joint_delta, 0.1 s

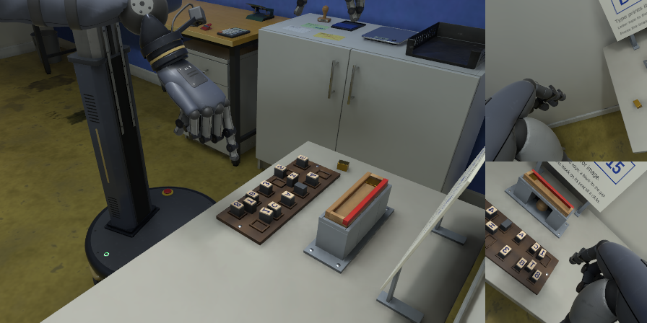R joints 38 86 -49 120 57 -59 53, 462 -400 153, -7 3 -100, 98 -19 -8, 72, tips 15 -12 123, 15 106 124, 6 43 74, -10 40 66, -21 39 60. L joints 88 9 -75 92 51 -97 75, 563 -51 298, 0 0 -100, -100 0 0, 96, tips 15 12 123, 21 -106 124, 4 -106 125, -13 -107 122, -28 -104 102. Torso joints 722. Base. Camera 748 -896 481, -34 77 -54, 91 40 0

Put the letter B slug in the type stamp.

R548417459482416436560499t500500500i500500500m500500500r500500500l500500500 L499500500500500500500500
